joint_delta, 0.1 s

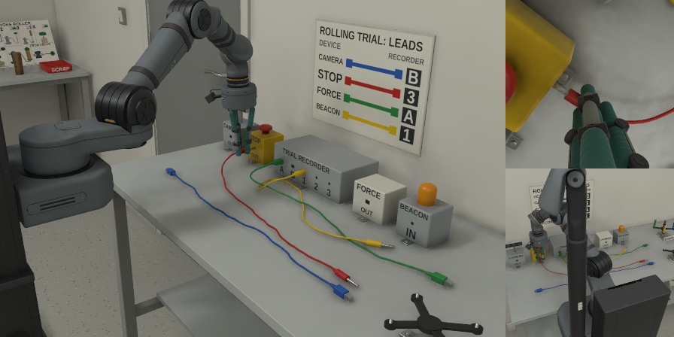R joints 9 -33 48 78 -18 60 18, 640 157 51, 5 0 -100, -17 -99 -1, 18. Torso joints 760. Base. Camera -222 -1114 604, 54 76 -37, 82 -58 0

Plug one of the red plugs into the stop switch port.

R501499499502501497502491 B500500500
